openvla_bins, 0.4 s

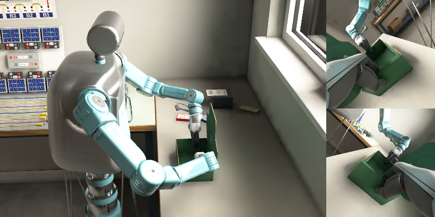R 152 267 1678, 2 72 70, -3 -69 72, 0, tips 15 36 124, 16 55 125, 7 45 63. L 145 166 1858, 4 92 39, -3 -39 92, 4, tips 16 -34 123, 17 -54 123, 6 -51 67. Base. Camera 1898, -2 -88 -48

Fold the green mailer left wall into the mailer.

128 116 122 128 128 128 12 128 120 130 127 137 130 128 129 128 128 128 127 128 128 128 0 128 128 128 128 128 128 128 128 128 128 128 128
